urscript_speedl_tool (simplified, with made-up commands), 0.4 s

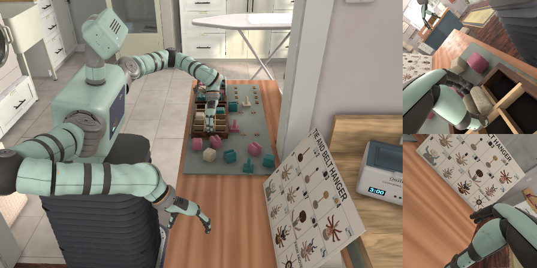R -53 705 589, 0 100 0, 100 0 -8, 81, tips 13 -10 103, 18 89 104, 3 90 105. L 16 795 1209, 1 100 0, 5 0 100, 48, tips 13 -9 104, 17 -71 105, 4 -69 105. Base. Camera 849, -1 57 82, 100 3 0

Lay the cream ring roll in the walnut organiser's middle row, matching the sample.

right: speedl(in_tool([0.000, 0.000, 0.000, 0.00, 0.00, 0.00]), a=5)
right: rq_move(0)
right: set_thumb([0.000, 0.000, 0.000])
right: set_index([0.000, 0.000, 0.000])
right: set_middle([0.000, 0.000, 0.000])
left: speedl(in_tool([0.001, -0.002, -0.008, 0.00, 0.00, 0.00]), a=5)
left: rq_move(104)
left: set_thumb([0.000, 0.000, 0.000])
left: set_index([0.000, 0.000, 0.000])
left: set_middle([0.000, 0.000, 0.000])
set_base([0.000, 0.000, 0.000])
